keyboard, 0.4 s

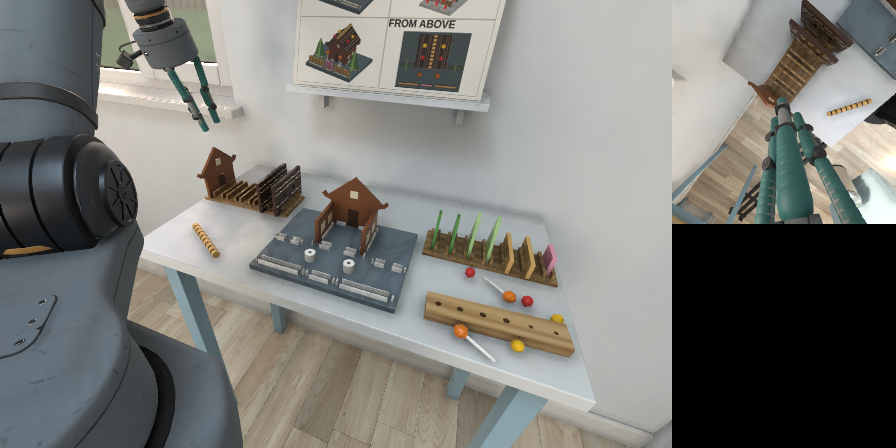R -306 209 739, 16 96 24, 85 -1 -52, 28. Base. Camera 1248, 1 56 83, 100 -1 0

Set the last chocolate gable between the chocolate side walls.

> a16 f53 w28 q9
